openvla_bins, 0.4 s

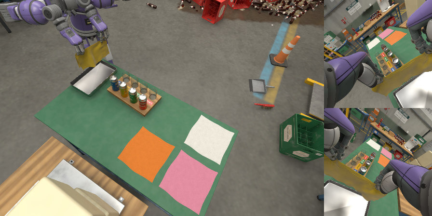R -478 -337 1019, -6 53 84, 79 54 -29, 0, tips 12 44 122, 20 53 126, 4 56 124, -13 50 122. L -378 -431 1085, -6 54 84, -79 -54 29, 0, tips 16 -37 124, 24 -48 125, 4 -46 125, -12 -47 122. Base. Camera 1035, 6 -53 -85

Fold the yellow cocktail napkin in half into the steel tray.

128 128 128 128 128 128 0 128 128 128 128 128 128 128 128 128 128 128 128 128 128 128 128 128 128 0 128 128 128 128 128 128 128 128 128 128 128 128 126 95 140
